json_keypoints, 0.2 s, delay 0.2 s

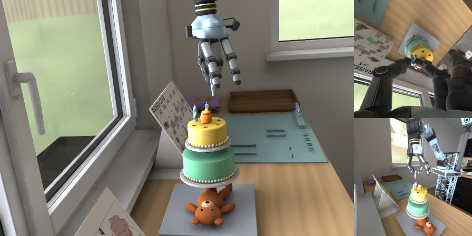R 709 480 1164, -6 6 -100, -76 64 9, 7, tips 0 -16 176, 30 95 176, 0 14 178, -30 95 177. Camera 235 1447 1398, 51 -81 -31, -86 -51 -9
{"arm": {"points": [717.0, 473.2, 1283.3, 719.5, 471.8, 1162.5, 699.1, 489.0, 1164.9], "thumb": [0.0, -16.0, 176.0], "index": [30.3, 95.0, 176.3], "middle": [0.0, 14.1, 178.3], "ring": [-30.3, 94.7, 176.6]}}

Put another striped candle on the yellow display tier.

{"arm": {"points": [730.0, 565.0, 1266.4, 730.4, 565.6, 1146.0, 712.4, 574.2, 1147.6], "thumb": [0.0, -8.3, 172.8], "index": [30.3, 94.8, 176.4], "middle": [0.0, 1.5, 173.1], "ring": [-30.3, 94.6, 176.7]}}
